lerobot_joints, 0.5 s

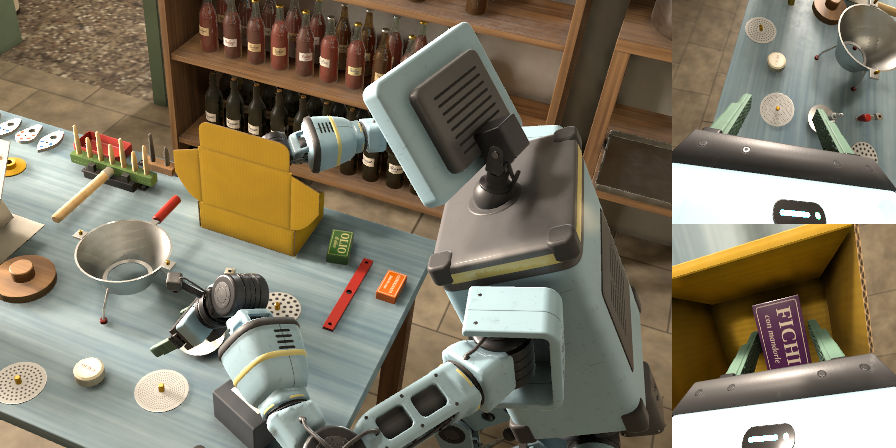R joints 104 39 -79 71 -118 69 44, 700 -316 18, 39 -7 -92, -16 -99 0, 65. L joints 105 54 -63 107 -121 74 41, 633 269 194, 67 -12 -74, -17 -99 1, 86. Torso joints 370. Base. Camera 166 1168 1265, 15 -76 -64, -97 -24 5
{"right_j1.pos": 104.3, "right_j2.pos": 38.5, "right_j3.pos": -79.5, "right_j4.pos": 70.6, "right_j5.pos": -117.8, "right_j6.pos": 69.4, "right_j7.pos": 43.9, "right_grip.pos": 59, "left_j1.pos": 105.1, "left_j2.pos": 53.6, "left_j3.pos": -62.8, "left_j4.pos": 107.3, "left_j5.pos": -121.3, "left_j6.pos": 74.3, "left_j7.pos": 41.1, "left_grip.pos": 78, "t1.pos": 370.2, "forward.pos": 0.0, "left.pos": 0.0, "turn_left.pos": 0.0}

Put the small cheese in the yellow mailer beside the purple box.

{"right_j1.pos": 106.5, "right_j2.pos": 38.9, "right_j3.pos": -78.6, "right_j4.pos": 71.6, "right_j5.pos": -116.7, "right_j6.pos": 72.2, "right_j7.pos": 43.5, "right_grip.pos": 59, "left_j1.pos": 103.9, "left_j2.pos": 50.2, "left_j3.pos": -64.0, "left_j4.pos": 101.7, "left_j5.pos": -124.3, "left_j6.pos": 72.8, "left_j7.pos": 41.4, "left_grip.pos": 78, "t1.pos": 370.2, "forward.pos": 0.0, "left.pos": 0.0, "turn_left.pos": 0.0}
